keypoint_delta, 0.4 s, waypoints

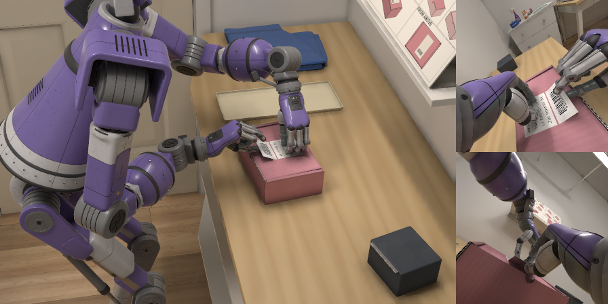R 80 1167 1541, 87 47 14, 46 -89 7, 9, tips 15 29 124, 16 62 125, 6 43 74, -10 40 66. L 157 1184 1551, -5 100 -3, -34 1 94, 16, tips 17 -33 122, 21 -64 124, 4 -63 123, -12 -67 121. Base. Camera 2023, 0 61 79, 100 0 0

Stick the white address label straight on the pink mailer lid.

R498499500500497501496505501t500504499i500499500m500500500r500500500 L501510501495500512502500493t498505501i500497501m500495502r500499500 B500500500
